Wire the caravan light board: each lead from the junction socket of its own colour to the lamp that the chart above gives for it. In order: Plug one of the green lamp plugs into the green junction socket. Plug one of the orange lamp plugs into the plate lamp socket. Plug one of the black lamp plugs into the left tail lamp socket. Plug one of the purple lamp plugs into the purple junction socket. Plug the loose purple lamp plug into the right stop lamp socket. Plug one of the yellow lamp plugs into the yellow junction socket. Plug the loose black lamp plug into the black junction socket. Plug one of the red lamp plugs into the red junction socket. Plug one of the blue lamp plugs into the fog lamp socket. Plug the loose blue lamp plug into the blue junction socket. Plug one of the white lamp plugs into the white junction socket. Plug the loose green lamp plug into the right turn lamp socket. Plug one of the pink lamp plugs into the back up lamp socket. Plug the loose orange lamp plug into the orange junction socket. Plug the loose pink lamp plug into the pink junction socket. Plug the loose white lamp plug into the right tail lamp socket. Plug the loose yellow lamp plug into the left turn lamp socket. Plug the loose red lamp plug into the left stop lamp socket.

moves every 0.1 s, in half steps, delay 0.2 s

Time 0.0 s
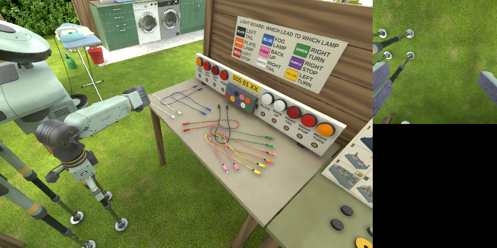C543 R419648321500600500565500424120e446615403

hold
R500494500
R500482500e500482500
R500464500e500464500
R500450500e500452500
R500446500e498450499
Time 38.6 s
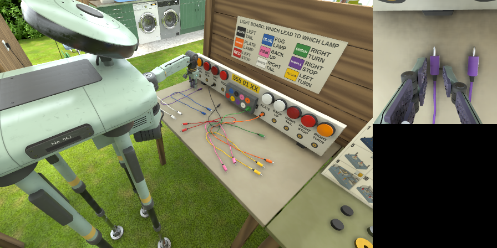C543 R513686547510598519560509420024e445635470

hold
hold
hold
hold
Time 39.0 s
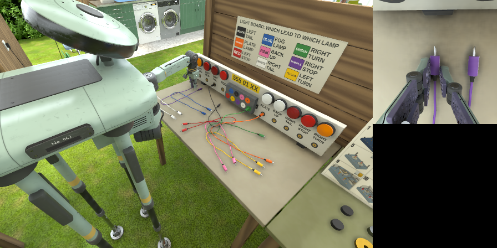C543 R513686547510598519560509420013e445635470

hold
R500490500
R501474498
R506448490
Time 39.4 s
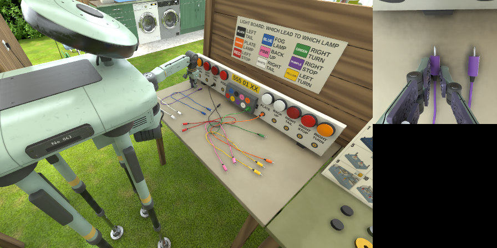C543 R513686547510598519560509420013e445635470

R513428478
R526422458498500501500e501460496
R538432439e496460493
R549450417498500499500e493470496
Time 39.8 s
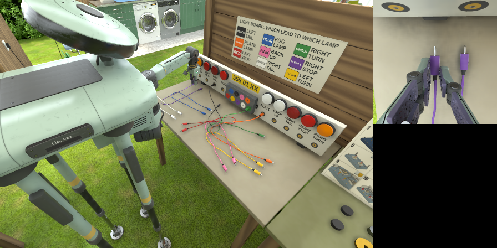C543 R514678546510598519560509420013e445631470

R553470408495500497500e491484496
R557488402
R559494402495502497500
R559500402e509500502
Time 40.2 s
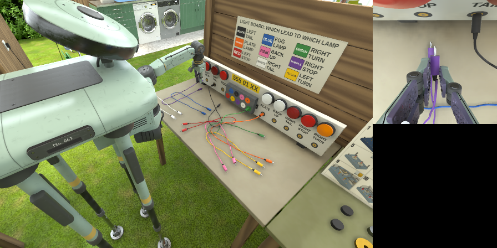C543 R522666532511598518560508420013e444625469

R559500400495500497500e515496502
R559502400496500499500e521498503
R559500402495500497500e528498503
R559502402e530500503
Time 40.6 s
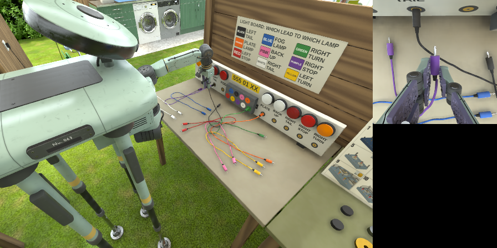C543 R535664509512598516560505420013e445624469

R559500402495502497500e538498503
R560502404e542496502
R561504410e552496501
R564512419498500499500e558498499
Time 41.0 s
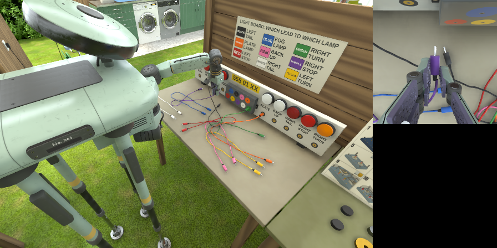C543 R546665491514598514560503420013e452624469

R565520433e562506498
R558526460e555512498
R548528485e541512498
R532522502
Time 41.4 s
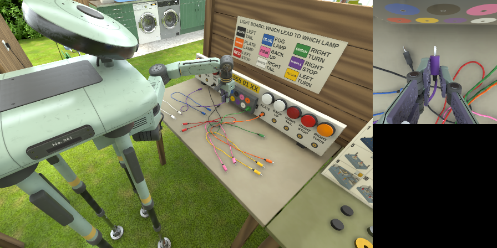C543 R561667471514598512559501419013e463623469

R519516503
R507506504
R502502501
hold
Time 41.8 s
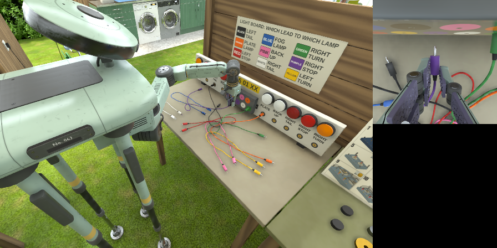C543 R568671470515598512559501420013e470625469

hold
hold
hold
hold
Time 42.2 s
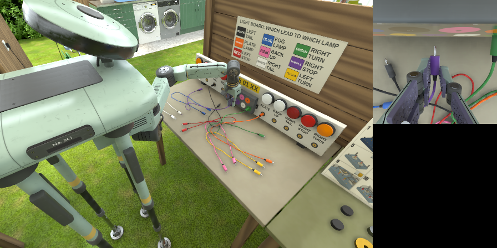C543 R569672470515598512559501419013e470626469

R505502505499502498500
R511502512
R514502513
R513500509
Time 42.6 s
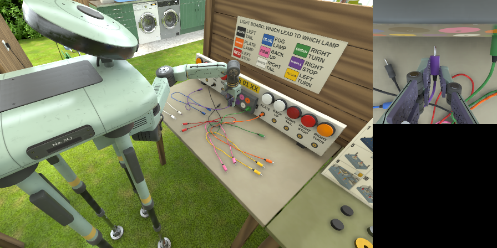C543 R569672470515598512559500419013e470626469

R513500509
R515498511
R518500512
R518500512
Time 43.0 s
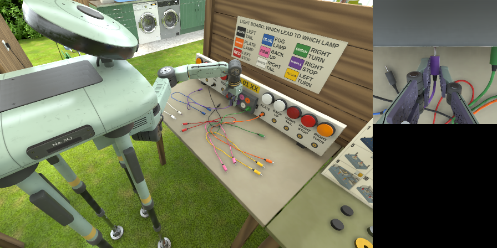C543 R572672473516598511559500419013e473626469

R518500512
R518500514
R515500511
hold
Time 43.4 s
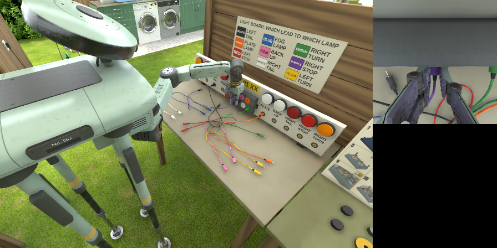C543 R574672474515598511559500419013e476627468

R513502509
hold
hold
R505500503501500498500e498496501
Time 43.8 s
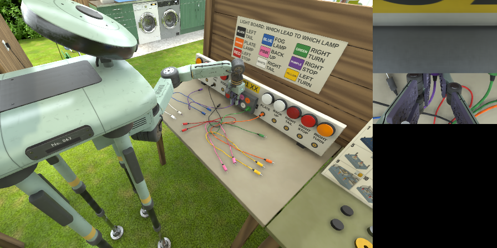C543 R575672475514599510559500419013e477627468

R498500499499500498500e490490501
R495500497e494494502
R498500499500500500511
R498500499
hold
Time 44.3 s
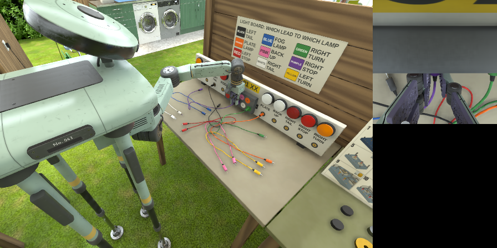C543 R575672475515598510559500419013e476626468

hold
hold
hold
R495488497
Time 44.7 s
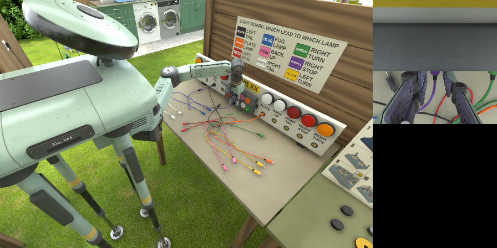C543 R574672474514598510559500419024e476626468

R485474498
R463462518500502500500
R443460544
R429470570502502501500e437486506
R424484588504502501500e433490505
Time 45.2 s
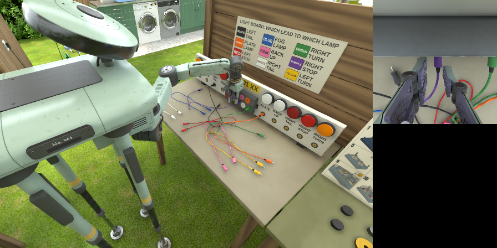C543 R572669474514598510559500419024e473624468

R425496594505504503500e439500503
R424502596503504503500e445506502
R425504594503506503500e451506500
R424502596505506503500e454506499
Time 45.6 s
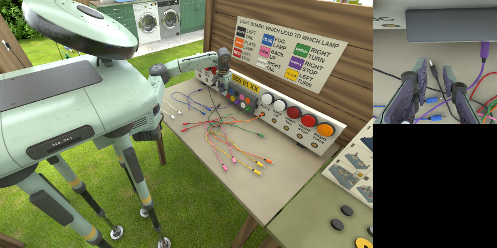C543 R555663492514598512557502418024e460623469

R426502598506504500500e458504498
R428504595506504500500e469504500
R427510593505504503500e473506499
R433516585e481508499
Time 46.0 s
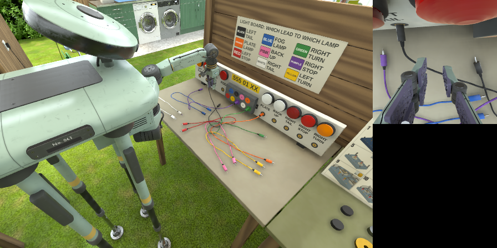C543 R540664512513598514554505416024e451624469

R442528573504502501500
R460534552
R477532531
R489524515
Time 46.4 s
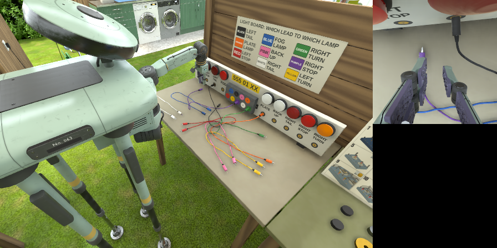C543 R526667530513598516551507415024e446626469

R497514505
hold
hold
R500516500
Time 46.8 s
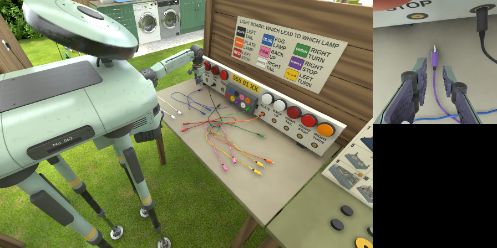C543 R522673535512598517551508415024e445629470

R501536502
R499550504
R500550506e496518501
R499542504501500502500
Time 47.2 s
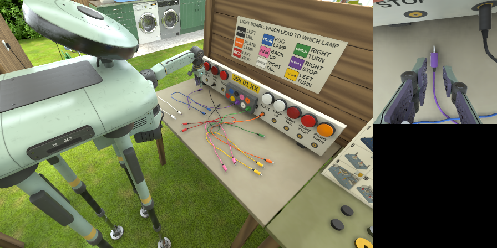C543 R522676535512598517551508415024e444631470

R499530502
R498520501
R498508501
hold
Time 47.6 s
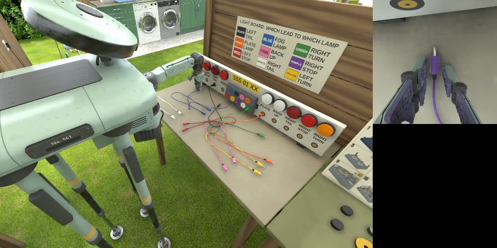C543 R522685536511598517551509415024e444635470

R500502500500500500476
hold
hold
hold
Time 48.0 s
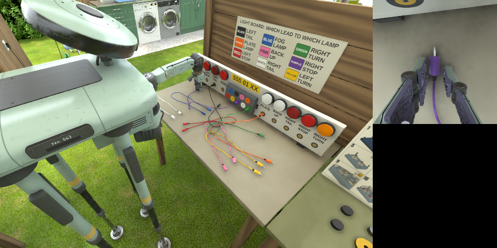C543 R522686536512598517551509415024e444635470

hold
hold
hold
hold
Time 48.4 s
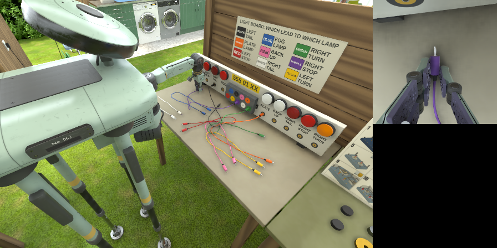C543 R522686536512598517551509415013e444635470

R490494503
R480488509500498500500
R458484521499488498500
R438486531499472498500
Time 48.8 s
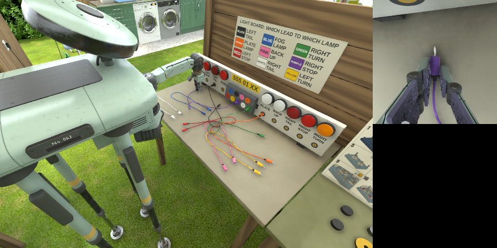C543 R521685536511598517551509415013e444635470

R421492537498452499500
R414496537498436499500e471490493
R415500530498426499500e468486490
R414500520499420498500
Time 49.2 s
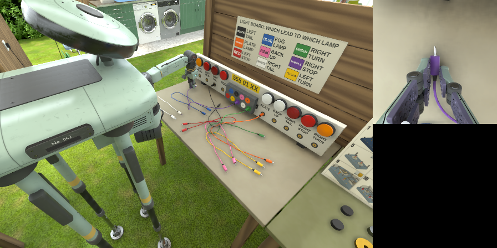C543 R508683542508598518571507430013e439635469

R418500509499420496500
R416500501499418496500
R418502494499418496500e457498484
R418502486499418496500e454496483
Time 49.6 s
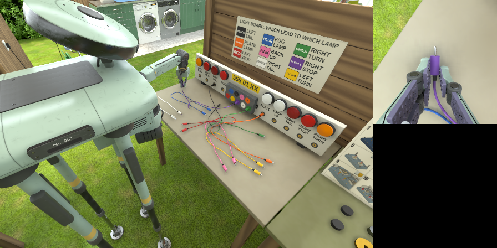C543 R492683546500598520596505472013e431633467

R417500474501418498500e449494480
R416500464501422498500e442500474
R418500453501432498500e434502468
R417498443499442496500e428504461
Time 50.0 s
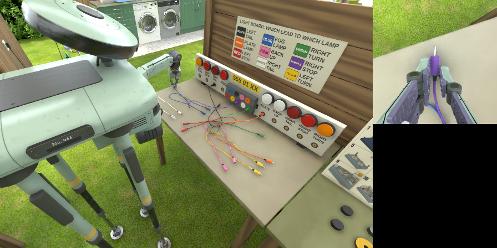C543 R473683542491598518593502537013e421633463

R419498436499466498500e424506454
R426498437e424502447
R444498452498498501500
R465500470
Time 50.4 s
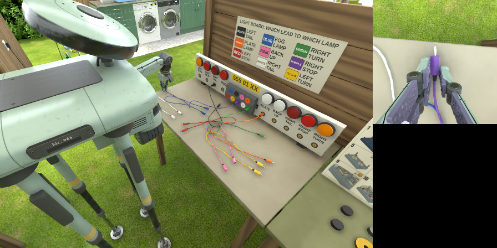C543 R457683532487598515576500565013e406634455

R484500486
hold
R500500500
hold
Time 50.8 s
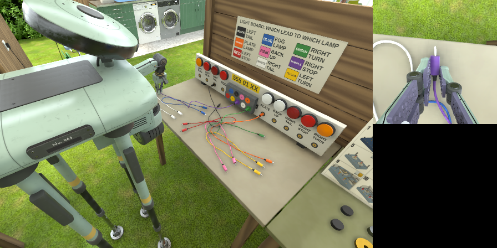C543 R449682524487598514575500566013e398634448

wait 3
R505500503
R513498509
R527498516
R539498521500502500500
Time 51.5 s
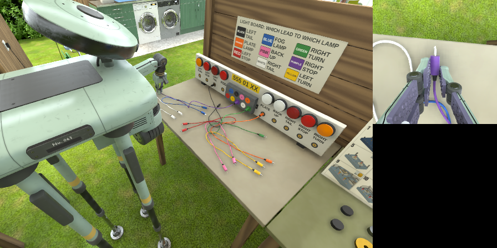C543 R449683525487598514575500566013e398634449

R546500517500504500500
R547502513499506498500e533494524
R539508508
R529514507
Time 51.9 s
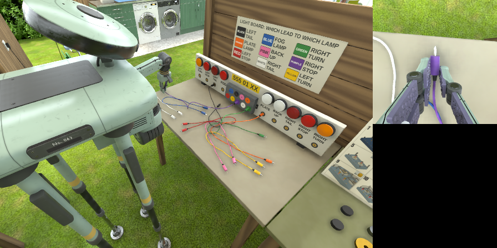C543 R458682528487598514576501565013e404634453

R517516504500502500500
R509512502500502500511
hold
R502502499
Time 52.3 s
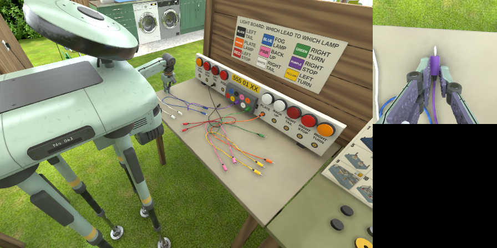C543 R463685530488598514577500563013e408635456

hold
hold
hold
hold
hold
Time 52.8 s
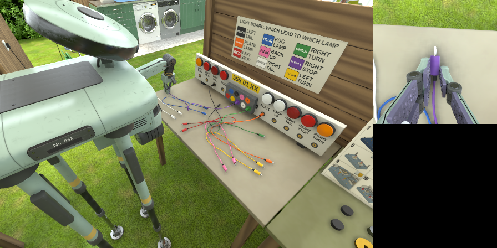C543 R463685530488598514578500563015e408635456

hold
hold
hold
R498488501500506500492
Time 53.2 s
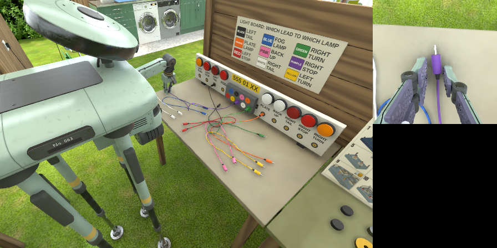C543 R463685530488598514578500563024e408635456

R498474499499518498500
R497458495497542497500
R497452490493564498500e484476488
R494452485491580498500
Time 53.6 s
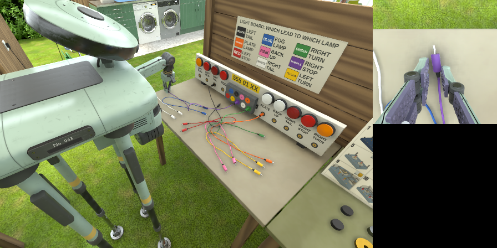C543 R463683530489598515581500559018e407634456

R493456479491590498500
R493466473491594498500e479494485
R491472467490594501500e484492488
R492482461490588503500e481496484
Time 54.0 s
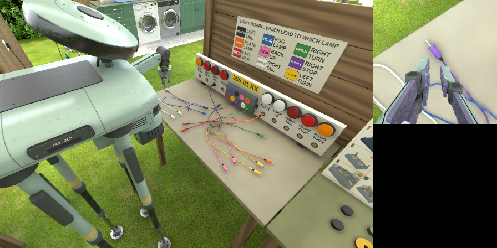C543 R462673527499599513600500509016e404631453

R488492455493584504500e482502486
R490500455493574504500e481496484
R491508459495558503500e480480480
R495516472497536503500e486482485
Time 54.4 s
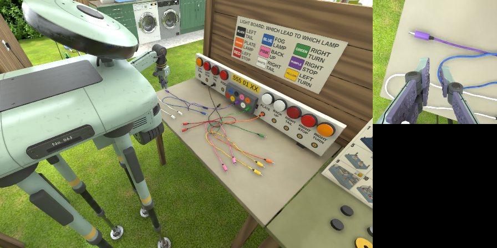C543 R460669518503600505581500441016e400630450

R496520486
hold
R499506498
R499500498500500500500
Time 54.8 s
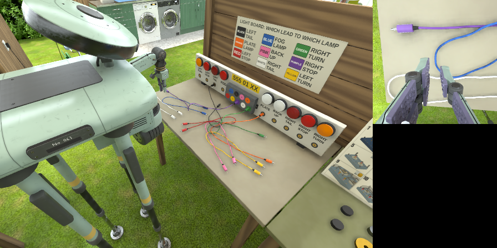C543 R459672513502600503566500425016e396628447

R500500500
R501502502
R500514500
R500530500
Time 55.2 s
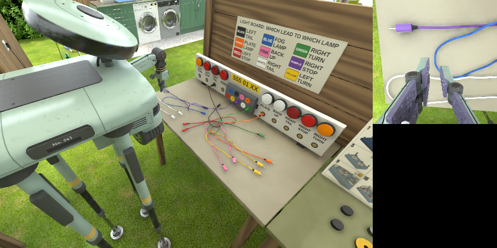C543 R459672512502600503566500425016e396628446

R500540500
R501546502
R502542501e498516499
R502536499
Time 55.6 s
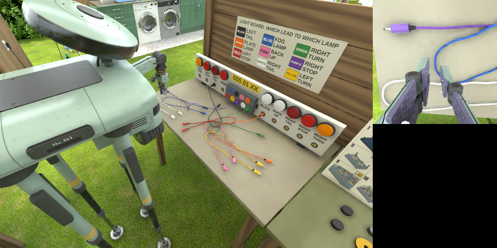C543 R459679512502600502566500425016e396632447

R500524500
R500516500
hold
hold
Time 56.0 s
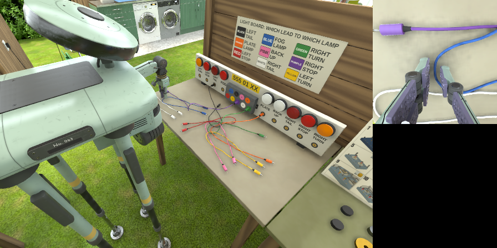C543 R459685513502600503566500425016e395635446

hold
R500500500500500500484
hold
hold
hold
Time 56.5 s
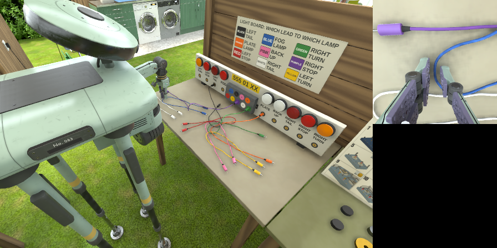C543 R459686513502600502566500425014e395635446

hold
hold
hold
hold
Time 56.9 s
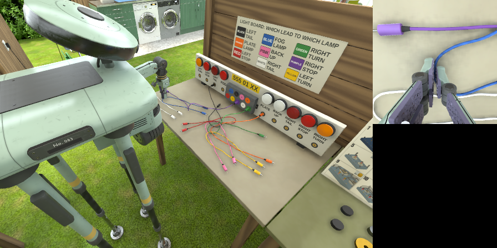C543 R459686513502600502566500425002e395635446

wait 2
R500494500
R501486502
R508474508
R517464516500502500500
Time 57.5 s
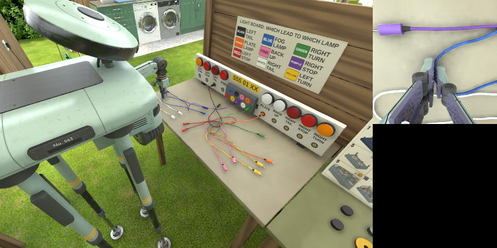C543 R459685513502600503566500425002e395635446

R525456526500508500500
R533454533500514500500e539470529
R539456539500518500500
R544462542500520500500
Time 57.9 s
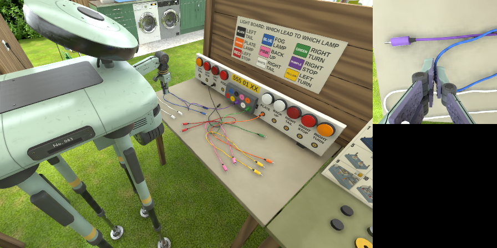C543 R463678517503600502564500423002e399632450

R547476546500520500500
R550484549502522499500
R550496549502524499500e562492531
R550504549502524499500e563496529
